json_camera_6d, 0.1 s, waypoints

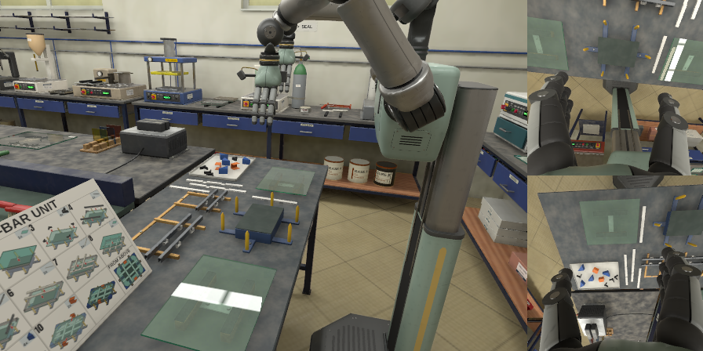R 87 -371 1364, -3 93 37, -23 35 -91, 126, tips 0 -75 145, 23 74 147, 0 74 147, -23 74 147. L 13 -187 1015, -3 93 37, 23 -35 91, 126, tips 0 76 145, 23 -74 147, 0 -74 147, -23 -74 147. Base. Camera 1456, 3 -93 -36
{"right": {"position": [0.087, -0.371, 1.364], "rotation": [0.972, 0.109, -0.208, -0.233, 0.351, -0.907], "gripper": 0.126, "thumb": [0.000, -0.075, 0.145], "index": [0.023, 0.074, 0.147], "middle": [0.000, 0.074, 0.147], "ring": [-0.023, 0.074, 0.147]}, "left": {"position": [0.013, -0.187, 1.015], "rotation": [-0.972, -0.109, 0.206, 0.232, -0.351, 0.907], "gripper": 0.126, "thumb": [0.000, 0.076, 0.145], "index": [0.023, -0.074, 0.147], "middle": [0.000, -0.074, 0.147], "ring": [-0.023, -0.074, 0.147]}, "base": [0.000, 0.000, 0.000]}

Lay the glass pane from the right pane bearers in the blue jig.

{"right": {"position": [0.091, -0.374, 1.380], "rotation": [0.972, 0.110, -0.208, -0.233, 0.341, -0.911], "gripper": 0.126, "thumb": [0.000, -0.075, 0.145], "index": [0.023, 0.074, 0.147], "middle": [0.000, 0.074, 0.147], "ring": [-0.023, 0.074, 0.147]}, "left": {"position": [0.017, -0.195, 1.029], "rotation": [-0.972, -0.110, 0.207, 0.232, -0.341, 0.911], "gripper": 0.126, "thumb": [0.000, 0.076, 0.145], "index": [0.023, -0.074, 0.147], "middle": [0.000, -0.074, 0.147], "ring": [-0.023, -0.074, 0.147]}, "base": [-0.004, -0.049, -0.077]}
